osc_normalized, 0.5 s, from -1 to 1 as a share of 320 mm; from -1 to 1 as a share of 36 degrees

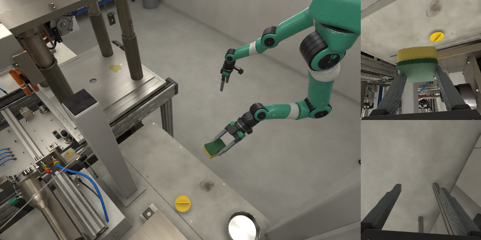R 370 -143 885, 0 0 -100, 0 100 0, 80. L 189 416 1058, 40 64 -66, -84 54 0, 53. Base. Camera 79 925 1946, 30 -51 -81, -86 -51 0

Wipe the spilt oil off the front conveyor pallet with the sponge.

[0.000, 0.000, 0.000, 0.000, 0.000, 0.000, -1.00, 0.000, 0.000, 0.000, 0.000, 0.000, 0.000, -0.29, 0.316, -0.245, -0.106]
